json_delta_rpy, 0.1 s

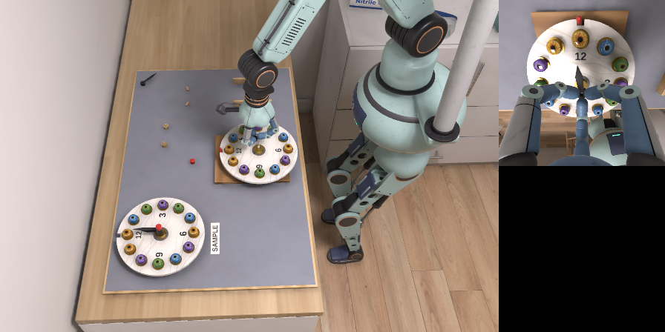R 415 184 101, 1 0 -100, -52 -86 0, 10, tips 0 -13 133, 11 7 132, -11 7 132. Base. Camera 469 1031 1126, -3 -59 -81, -100 4 0

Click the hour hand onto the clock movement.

{"arm": {"position": {"x": -0.1, "y": 0.4, "z": -0.3}, "grip": 0.00}}
